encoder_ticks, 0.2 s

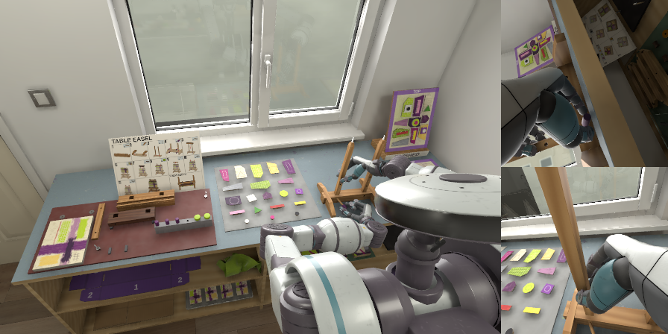R joints 65 60 -53 102 67 -35 55, 769 -250 155, 8 64 -77, 99 -11 1, 13, tips 21 40 153, 30 73 155, 6 74 154. L joints 75 -2 -99 80 -23 -76 21, 702 -270 17, 82 45 -34, -48 88 0, 13, tips 21 -35 153, 23 -82 155, 8 -54 93. Torso joints 478. Base. Camera -140 383 1112, 73 -16 -67, -19 -98 2
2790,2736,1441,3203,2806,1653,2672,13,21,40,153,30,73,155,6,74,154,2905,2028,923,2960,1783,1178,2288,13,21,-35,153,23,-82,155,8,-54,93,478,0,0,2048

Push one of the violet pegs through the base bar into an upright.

2790,2736,1441,3203,2805,1651,2675,0,28,68,143,29,52,147,6,65,150,2905,2029,923,2959,1783,1181,2289,8,21,-36,152,23,-80,154,9,-54,92,478,0,0,2048
